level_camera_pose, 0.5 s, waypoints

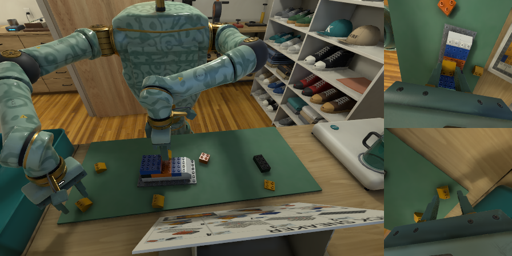R -321 468 238, 0 100 0, -54 0 -84, 44. L -83 425 379, 0 100 1, 7 1 -100, 30. Base. Camera 1366, 0 65 76, 100 0 0
R420617310500600500446500416044 L479606345500600501507501400030 B500500500

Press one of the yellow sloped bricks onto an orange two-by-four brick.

R420619311501600499445500416019 L479610345501600499507499400000
